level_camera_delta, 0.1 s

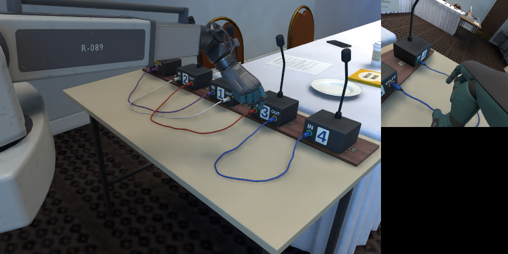R 176 415 878, 19 97 17, 68 0 -74, 36, tips 15 10 113, 15 85 114, 6 36 86, -9 31 78, -18 32 70. Base. Camera 549, 0 49 87, 100 1 0

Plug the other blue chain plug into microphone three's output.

R479493481500500500499t500500500i500500500m500500500r501500499l500500501 B500500500
